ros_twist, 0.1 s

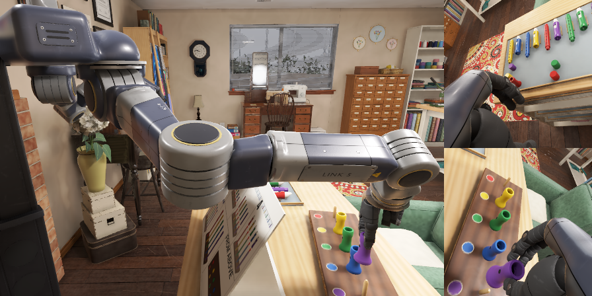R 382 -636 159, -1 0 -100, 95 30 -1, 18, tips 15 28 124, 24 62 125, 6 61 126, -10 43 56, -22 41 51. L 442 249 332, 0 0 -100, -94 34 0, 50, tips 15 -15 124, 24 -79 125, 6 -79 125, -10 -40 66, -22 -39 59. Base. Camera -169 -754 496, 69 67 -29, 70 -72 -1

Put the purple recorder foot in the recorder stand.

right_twist: {linear: {x: -0.024, y: -0.030, z: -0.086}, angular: {x: -0.01, y: -0.07, z: 0.01}}
right_gripper: {position: 0.003}
right_thumb: {thumb_x: 0.000, thumb_y: 0.000, thumb_z: 0.000}
right_index: {index_x: 0.000, index_y: 0.000, index_z: 0.000}
right_middle: {middle_x: 0.000, middle_y: 0.000, middle_z: 0.000}
right_ring: {ring_x: 0.000, ring_y: 0.000, ring_z: 0.000}
right_little: {little_x: 0.000, little_y: 0.000, little_z: 0.000}
left_twist: {linear: {x: 0.000, y: 0.000, z: 0.000}, angular: {x: 0.00, y: 0.00, z: 0.00}}
left_gripper: {position: 0.050}
left_thumb: {thumb_x: 0.000, thumb_y: 0.000, thumb_z: 0.000}
left_index: {index_x: 0.000, index_y: 0.000, index_z: 0.000}
left_middle: {middle_x: 0.000, middle_y: 0.000, middle_z: 0.000}
left_ring: {ring_x: 0.000, ring_y: 0.000, ring_z: 0.000}
left_little: {little_x: 0.000, little_y: 0.000, little_z: 0.000}
cmd_vel: {linear: {x: 0.000, y: 0.000}, angular: {z: 0.00}}
